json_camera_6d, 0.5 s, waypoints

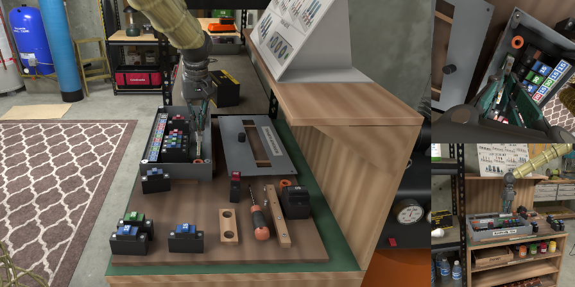R -54 -64 946, -1 84 54, -98 10 -17, 9. Camera 558, 1 -86 -50
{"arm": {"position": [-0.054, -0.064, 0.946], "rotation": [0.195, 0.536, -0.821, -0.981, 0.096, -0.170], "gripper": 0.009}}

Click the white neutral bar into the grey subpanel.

{"arm": {"position": [-0.054, -0.095, 1.049], "rotation": [0.054, 0.513, -0.857, -0.998, 0.019, -0.051], "gripper": 0.000}}
